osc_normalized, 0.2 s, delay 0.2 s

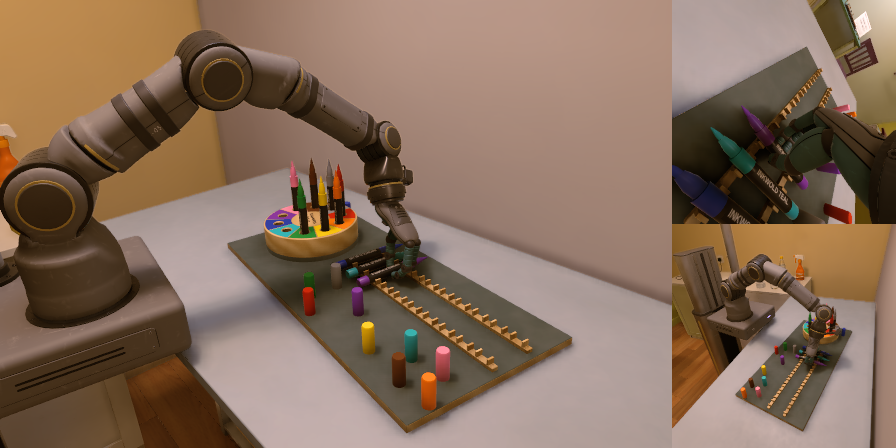R 535 -93 33, -18 19 -97, -1 -98 -19, 12, tips 13 27 104, 18 51 105, 4 52 105. Base. Camera 63 -745 474, 44 80 -40, 86 -51 -7

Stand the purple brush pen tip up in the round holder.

[-0.051, 0.085, 0.206, -0.017, -0.183, -0.015, 1.00, 0.000, 0.000, 0.000, 0.000, 0.000, 0.000, 0.000, 0.000, 0.000, 0.000, 0.000, 0.000]
